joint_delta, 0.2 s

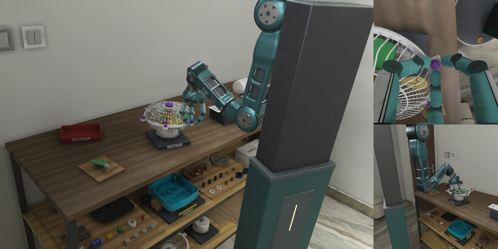R joints -26 -2 121 -28 -89 -141, 387 94 962, 0 0 -100, -94 34 0, 21, tips 0 -19 152, 17 10 152, -17 10 152. Torso joints 804. Base. Camera -706 627 1530, 81 -38 -44, -39 -92 7

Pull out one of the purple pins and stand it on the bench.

R500498496501502501501t500499500i501501501m499501501 B500500500
